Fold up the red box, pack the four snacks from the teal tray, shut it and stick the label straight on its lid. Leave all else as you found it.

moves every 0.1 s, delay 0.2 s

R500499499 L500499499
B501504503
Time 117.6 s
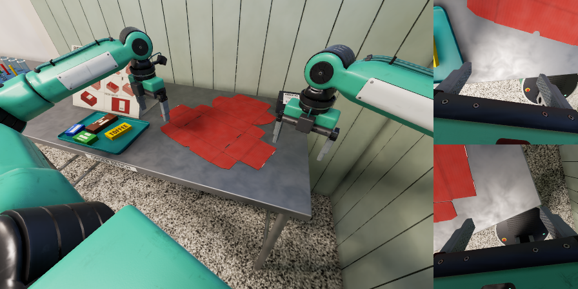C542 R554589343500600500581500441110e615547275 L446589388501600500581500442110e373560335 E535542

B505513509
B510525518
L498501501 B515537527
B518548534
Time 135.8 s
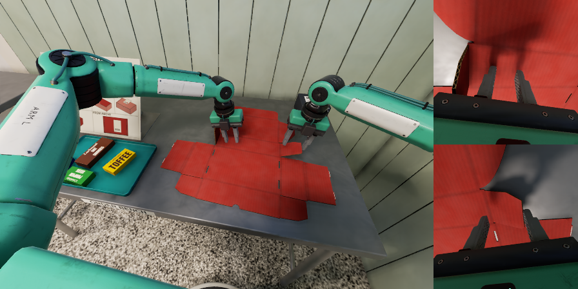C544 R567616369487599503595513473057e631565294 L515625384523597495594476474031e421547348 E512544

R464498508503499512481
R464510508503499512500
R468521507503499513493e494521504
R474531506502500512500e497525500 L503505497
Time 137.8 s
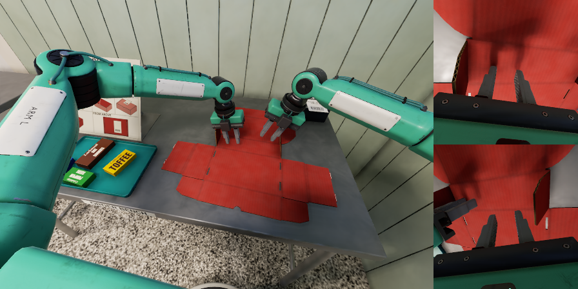C544 R543610367470595508592531475039e626567297 L515622379525597493593474474030e417543345 E512544

R513509437498500493504 L481496432e474484488
R522511439498500493500 L482499431
R526512441498500494505e527498468 L483500432
R527513440497500494500 L484505439
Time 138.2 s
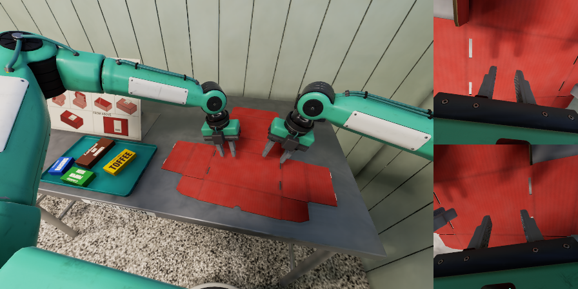C544 R545613342479598506594522474048e636566288 L508619352525597494593474474030e406535340 E512544

R526514442498500494500 L486512450
R521519453498500495500 L491518470e500504501
R515523467498500496500 L497520488
R507525483 L499514498
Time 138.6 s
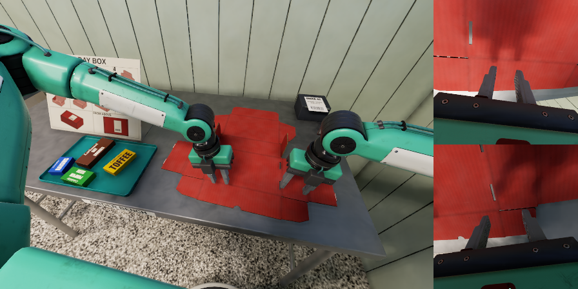C544 R556619318488599504596513473053e646566274 L501622330525597494593474474030e402534339 E512544

R502522494
R499513499
hold
hold
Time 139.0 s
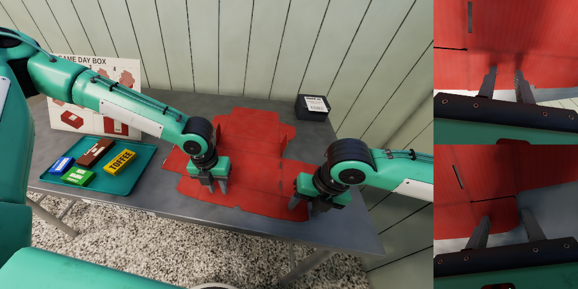C544 R559627312490600503596510473053e647570272 L501626329525597494593474474030e403535340 E512544

R495503501500499501500 L501504499
R490503503 L502504499
R487503504
R487502504
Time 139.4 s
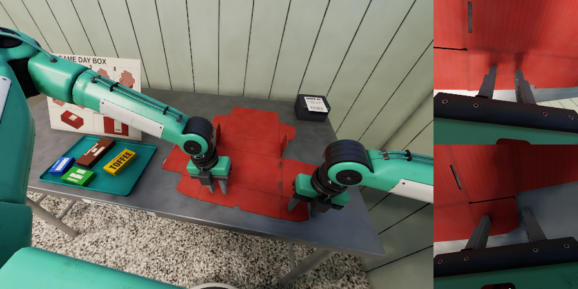C544 R558628312492600502596508474055e646570274 L501626329524597494593475474030e403535340 E512544

R489500503
R490498503501499503500
R491494503
R491489502 L502504498
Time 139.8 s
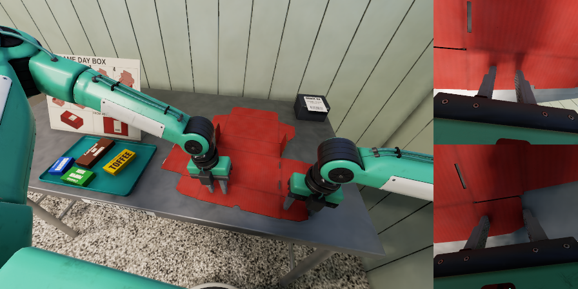C544 R556628313494600502596507473056e644570277 L501626329523597494594476474031e403535340 E512544

R490483502502499505500e500492500
R489481503502499506500
R486480504502500507500
R483481504502500508500
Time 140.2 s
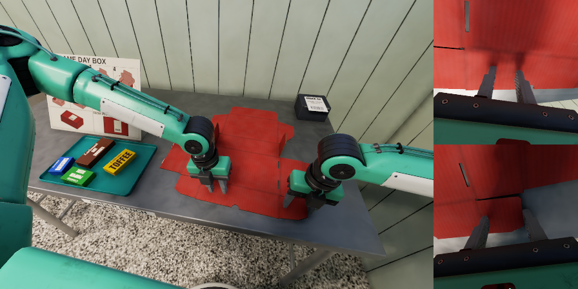C544 R555623313491600502596509474056e644567277 L500626329523597494594476474031e403535340 E512544

R478482505502499509500
R474484506503499509492
R469489508503500511500
R465496509503500512486
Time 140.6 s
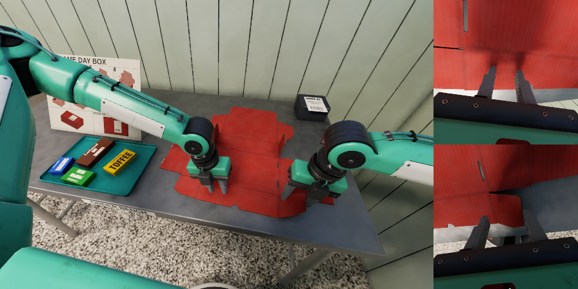C544 R550614315485599504595516474056e643564279 L500626329523597494594476474031e403535340 E512544

R465507509503499513500
R467519508503499513493
R473530507503500513500e498527501
R481537505503500512500e500528496 L502504498499499499500
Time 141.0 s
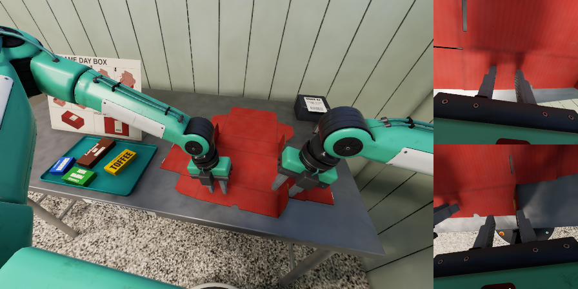C544 R539609318472596507593529475028e640567285 L501626329524597495593475474030e404535341 E512544

R486529503504500510500
R490520501503500508500
R494515500
R497511500501500502500
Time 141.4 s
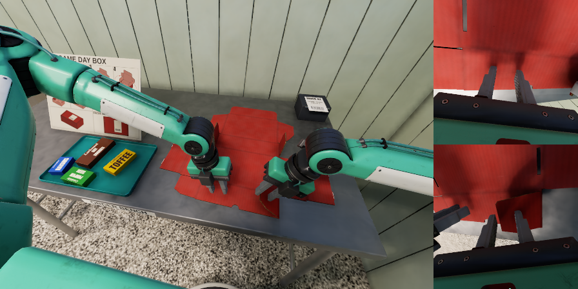C544 R531621320459590511587543476030e640576282 L501626328524597494594475475030e404535340 E512544

hold
R499503499
R499492500499500498500
R499478500499500496500
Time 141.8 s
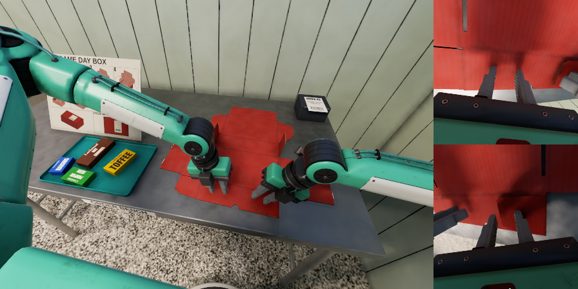C544 R530624320456589512586545477030e640578282 L501626329524597495594475475031e404535340 E512544

R499464500498500493500
R499460499497499491500 L501502499
R499473500498500494500 L496495500
R500492499499500497500 L488488502500500499507
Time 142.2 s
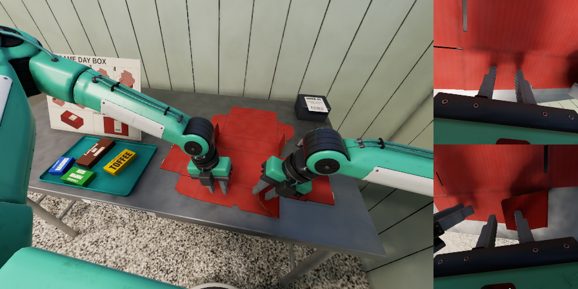C544 R530614320463592510589538476030e637569288 L501626328524597494594475475030e404535340 E512544

R502510498500500497500e499499502 L475484506500500502500
R503523498499500496500 L463485509501500505515
R504532498499500495500 L455492510502500507500e469494481
R505536498499500494500 L454499511502500509506
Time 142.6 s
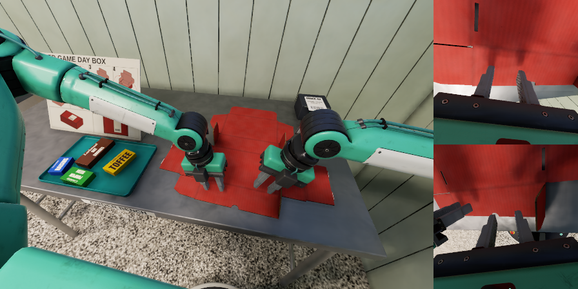C544 R530612320469595509592532476030e635567289 L494621330522597494594477475047e393533334 E512544

R504531498 L460507510502500509500
R502523498 L469514507502500507500
R500511499 L484517503
R500506499 L495517500
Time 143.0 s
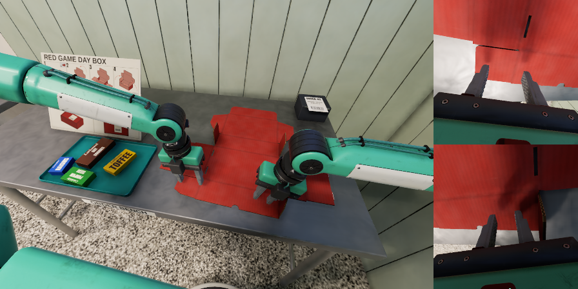C544 R532626319475596507593526475030e634573290 L475623335511599498596489475055e383534328 E512544

L501511500e503510505
L501504500e502507503
L501503500500500500500
hold
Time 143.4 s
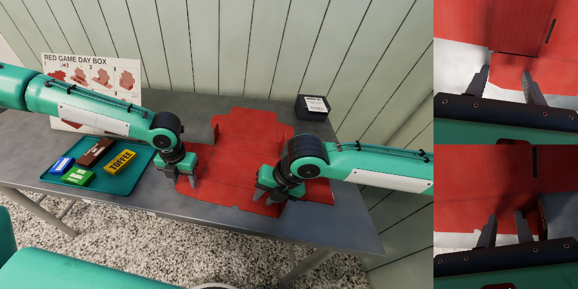C544 R532626320475597507593526475030e634573290 L474627336509600498596491474055e383537330 E512544

R499505499 L500503500
R495505501 L496503501
R491505502 L493503502
R491505503 L498503501
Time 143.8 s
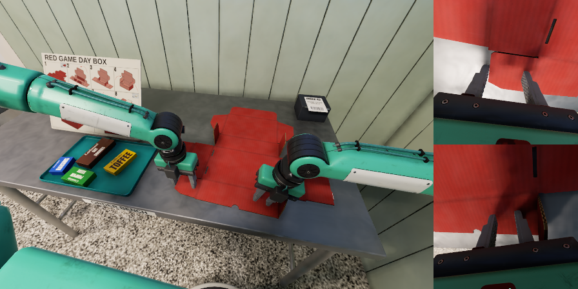C544 R532627320475597507593526475030e634573291 L473627336509600498596491474054e383537330 E512544

L506503499
L511503497
R495505501 L513502497
L512500497
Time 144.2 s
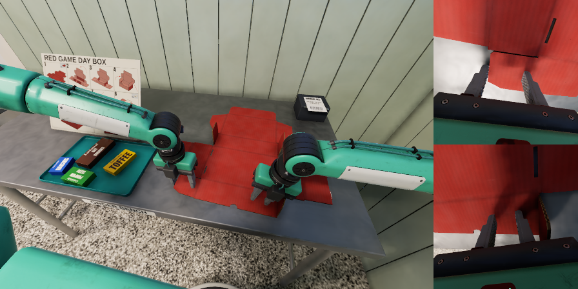C544 R531626321477597507594524475032e632573293 L473628336507600498596492475057e385537331 E512544

L511498497
L510493497
L510488497499501496506
L512484496499501495500
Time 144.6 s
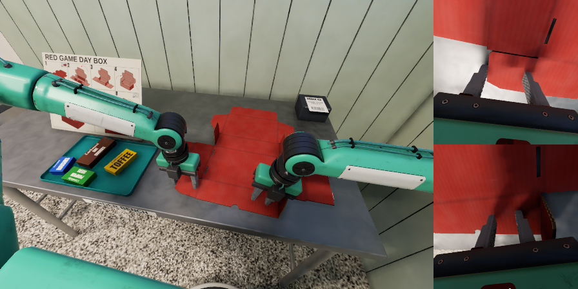C544 R531626320478597506594523475032e632573292 L475627336506600498597494475058e386536331 E512544

L514481496499500494500
L516480496499500492500
L519482495498500491500e497497497
L523483494498501490500
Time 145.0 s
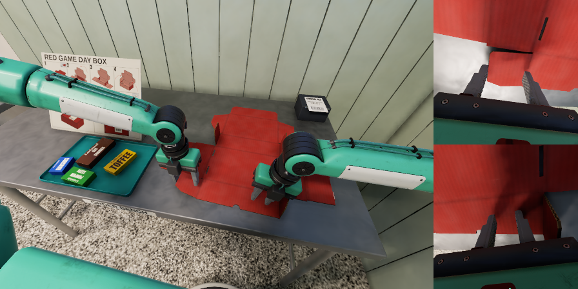C544 R531626320478597507594523475032e632573293 L476621335508600498596491475057e385534329 E512544

L528485493498501489490
L532491492497501487500
L535499491496501486487
L535509491496501486500
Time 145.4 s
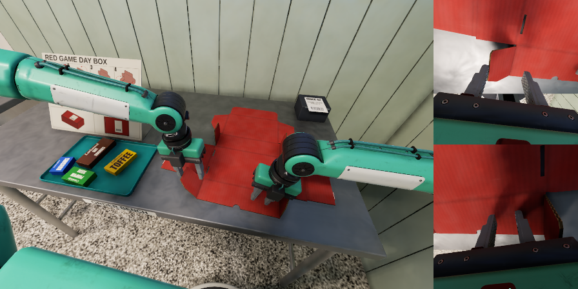C544 R531627321477597507594524475032e632573293 L483611334516599496595484475050e386531330 E512544

L532520491496501486493e507517511
L525530493496500487500e505522511
L518535495497500489500
L515525495498500489500
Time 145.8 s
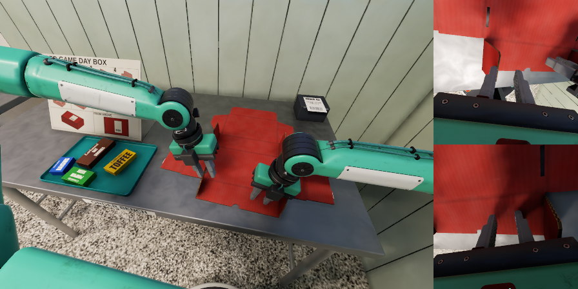C544 R530626321476597507594525475030e631574294 L495611331531595492591468476030e389535334 E512544

L510519495499500491500
L504515497499500495500
L502510498
L501506499
